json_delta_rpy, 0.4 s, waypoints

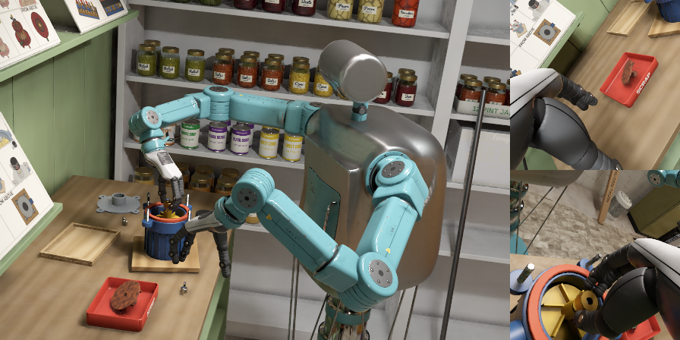R 484 -189 1029, 0 1 -100, -38 92 1, 28, tips 15 25 124, 24 68 125, 7 68 125. L 513 271 1092, 0 0 -100, -71 71 0, 95, tips 15 9 124, 21 -98 126, 4 -103 126. Base. Camera 861 1459 1760, -33 -88 -35, -94 31 9

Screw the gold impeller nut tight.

{"right": {"position": {"x": -0.4, "y": 0.3, "z": 0.3}, "rotation": {"roll": -0.7, "pitch": -0.3, "yaw": 52.3}, "thumb": {"thumb_x": 0.0, "thumb_y": 0.1, "thumb_z": 0.0}, "index": {"index_x": 0.0, "index_y": 0.5, "index_z": 0.0}, "middle": {"middle_x": 0.0, "middle_y": -0.1, "middle_z": 0.0}}, "left": {"position": {"x": -0.4, "y": 0.2, "z": 0.2}, "rotation": {"roll": -0.1, "pitch": 0.0, "yaw": 0.0}, "thumb": {"thumb_x": 0.1, "thumb_y": -0.4, "thumb_z": 0.4}, "index": {"index_x": 0.2, "index_y": -4.3, "index_z": -1.6}, "middle": {"middle_x": 0.1, "middle_y": 0.0, "middle_z": 0.0}}, "base": {"forward": -0.1, "left": -0.1, "turn_left": 0.0}}
